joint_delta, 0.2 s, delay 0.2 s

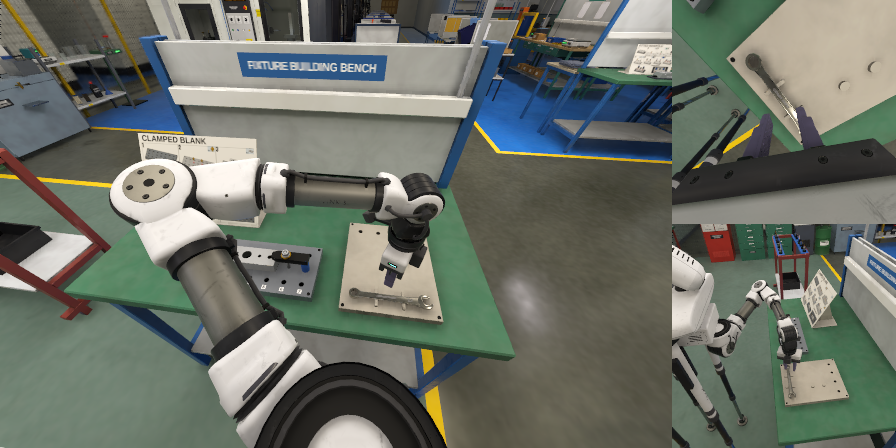R joints -57 110 81 135 -110 -83 -145, 558 -79 108, 0 1 -100, 92 -39 0, 34. Torso joints 640. Base. Head 8 44. Camera 252 11 555, 71 10 -70, 14 -99 0

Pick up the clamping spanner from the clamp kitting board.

R555483557509550527251500
